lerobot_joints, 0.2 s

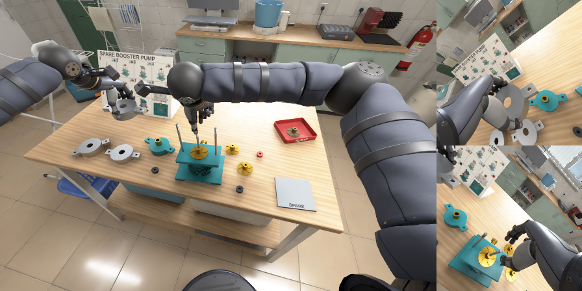R joints 98 15 -90 100 61 -94 94, 543 15 233, 0 0 -100, 98 -18 0, 33, tips 15 23 124, 24 71 126, 6 70 125, -10 40 66, -21 40 59. L joints 90 49 -81 83 75 -64 23, 666 264 229, 0 0 -100, -97 24 0, 81, tips 15 -1 124, 21 -96 125, 3 -98 125, -12 -94 122, -28 -93 107. Torso joints 756. Base. Head -6 48. Camera 129 -7 586, 67 -8 -74, -11 -99 0
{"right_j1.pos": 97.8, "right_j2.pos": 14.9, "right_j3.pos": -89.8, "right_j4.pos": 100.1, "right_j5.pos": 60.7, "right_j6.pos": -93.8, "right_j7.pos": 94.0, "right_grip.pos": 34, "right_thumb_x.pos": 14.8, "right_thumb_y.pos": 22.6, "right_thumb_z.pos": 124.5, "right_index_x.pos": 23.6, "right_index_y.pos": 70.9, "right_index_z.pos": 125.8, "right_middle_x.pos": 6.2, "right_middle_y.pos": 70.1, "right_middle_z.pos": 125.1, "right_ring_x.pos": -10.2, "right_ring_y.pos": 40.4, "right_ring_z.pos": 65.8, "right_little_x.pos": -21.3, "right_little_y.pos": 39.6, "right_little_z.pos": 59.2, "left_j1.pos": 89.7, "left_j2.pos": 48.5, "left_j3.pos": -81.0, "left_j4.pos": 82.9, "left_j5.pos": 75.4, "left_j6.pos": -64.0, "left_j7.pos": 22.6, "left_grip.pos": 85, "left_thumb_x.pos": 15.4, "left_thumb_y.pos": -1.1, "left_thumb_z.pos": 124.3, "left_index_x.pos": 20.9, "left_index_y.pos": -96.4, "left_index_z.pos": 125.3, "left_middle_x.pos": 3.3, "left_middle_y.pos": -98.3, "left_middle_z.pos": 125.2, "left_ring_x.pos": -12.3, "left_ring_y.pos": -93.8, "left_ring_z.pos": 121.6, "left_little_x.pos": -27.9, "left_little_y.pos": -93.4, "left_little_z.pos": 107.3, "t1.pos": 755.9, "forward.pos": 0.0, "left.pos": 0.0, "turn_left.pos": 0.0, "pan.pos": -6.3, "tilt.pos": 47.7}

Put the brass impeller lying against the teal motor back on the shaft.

{"right_j1.pos": 98.1, "right_j2.pos": 19.2, "right_j3.pos": -88.5, "right_j4.pos": 98.6, "right_j5.pos": 61.3, "right_j6.pos": -88.0, "right_j7.pos": 82.7, "right_grip.pos": 34, "right_thumb_x.pos": 14.9, "right_thumb_y.pos": 22.2, "right_thumb_z.pos": 124.5, "right_index_x.pos": 23.6, "right_index_y.pos": 71.0, "right_index_z.pos": 125.8, "right_middle_x.pos": 5.7, "right_middle_y.pos": 70.5, "right_middle_z.pos": 125.0, "right_ring_x.pos": -10.3, "right_ring_y.pos": 40.5, "right_ring_z.pos": 65.9, "right_little_x.pos": -21.2, "right_little_y.pos": 39.1, "right_little_z.pos": 59.5, "left_j1.pos": 91.7, "left_j2.pos": 47.4, "left_j3.pos": -80.5, "left_j4.pos": 87.0, "left_j5.pos": 74.2, "left_j6.pos": -67.5, "left_j7.pos": 27.5, "left_grip.pos": 69, "left_thumb_x.pos": 16.2, "left_thumb_y.pos": -34.2, "left_thumb_z.pos": 121.3, "left_index_x.pos": 19.2, "left_index_y.pos": -74.5, "left_index_z.pos": 126.3, "left_middle_x.pos": 3.9, "left_middle_y.pos": -88.2, "left_middle_z.pos": 125.2, "left_ring_x.pos": -10.6, "left_ring_y.pos": -88.7, "left_ring_z.pos": 121.7, "left_little_x.pos": -27.9, "left_little_y.pos": -93.4, "left_little_z.pos": 107.3, "t1.pos": 756.0, "forward.pos": 0.1, "left.pos": 0.0, "turn_left.pos": 0.0, "pan.pos": -6.3, "tilt.pos": 47.6}
